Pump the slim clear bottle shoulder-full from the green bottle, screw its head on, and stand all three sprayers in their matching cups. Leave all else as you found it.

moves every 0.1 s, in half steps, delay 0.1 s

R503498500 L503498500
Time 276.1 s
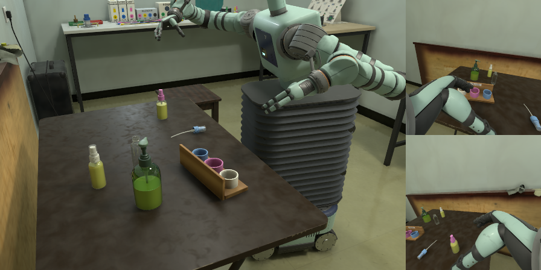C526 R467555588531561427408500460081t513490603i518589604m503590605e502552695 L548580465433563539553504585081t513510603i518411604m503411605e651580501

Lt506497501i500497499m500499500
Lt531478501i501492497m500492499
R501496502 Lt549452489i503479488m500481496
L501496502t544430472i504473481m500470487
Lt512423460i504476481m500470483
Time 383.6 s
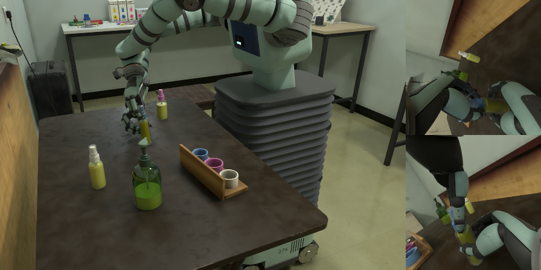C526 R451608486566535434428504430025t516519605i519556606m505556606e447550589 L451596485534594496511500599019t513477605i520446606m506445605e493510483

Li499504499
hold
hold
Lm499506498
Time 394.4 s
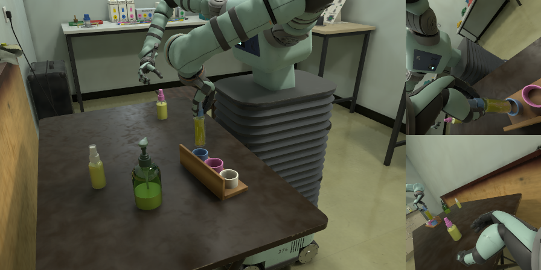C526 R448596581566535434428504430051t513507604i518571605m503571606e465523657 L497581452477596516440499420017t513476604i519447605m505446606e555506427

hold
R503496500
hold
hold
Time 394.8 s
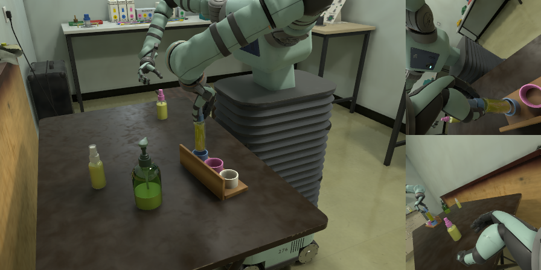C526 R448596581567535434428504430051t513507604i518571605m503571606e465523657 L497584452477596516440499420017t513476604i519447605m505446606e555506427

hold
L500508497
L500518497500500503500
L500522497
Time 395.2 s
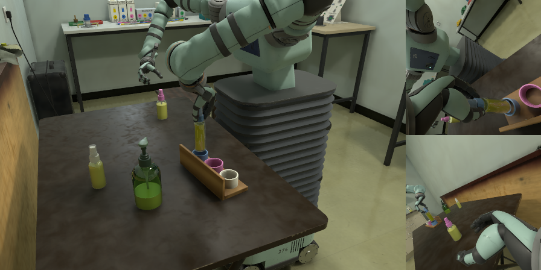C526 R448596581567535434428504430051t513507604i518571605m503571606e465523657 L497586452477596516440499420017t513476604i519447605m505446606e554507427

L502522499501498502500
L503522500
L503522500
L501518502
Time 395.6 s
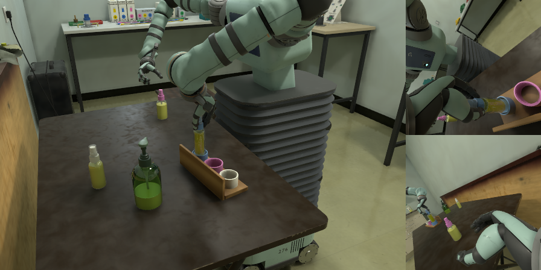C526 R448596581567535434428504430051t513507604i518571605m503571606e465523657 L497591452476596516441499419017t513476604i519447605m505446606e552510426

L501512502
hold
L503500500
hold
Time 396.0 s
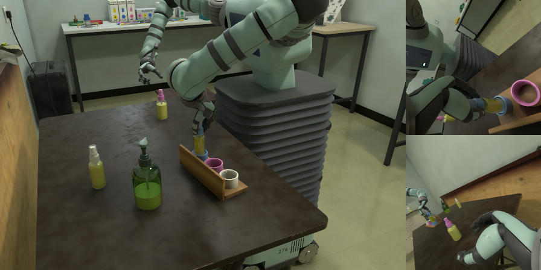C526 R448596581566535434428504430051t513507604i518571605m503571606e465523657 L497594452476596516441499419017t513476604i519447605m505446606e552510426

hold
L502498499
hold
hold
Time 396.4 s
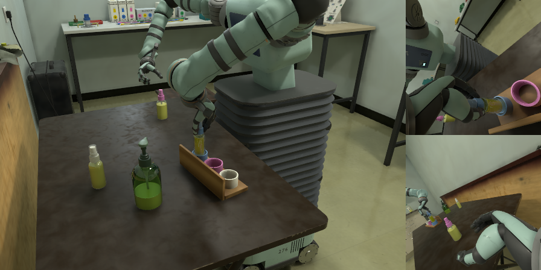C526 R448596581567535434428504430051t513507604i518571605m503571606e465523657 L497594452476596516441499419017t513476604i519447605m505446606e552510426

L501498502m500506497
Lt501490498i500505499m500505498
Lt500496499i500502499m500502499
Lt500500499i500499500m500499500
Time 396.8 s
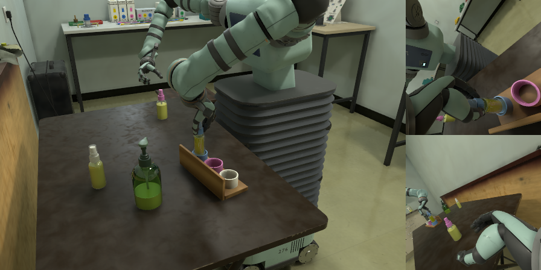C526 R448596581567535434428504430051t513507604i518571605m503571606e465523657 L497594452476596516441499419017t513477605i519447605m505446605e552510426

Lt500501500
Lt500501500i500498500m500498500
Lt500502500i500498500m500497500
Lt500504500i500495500m500494500
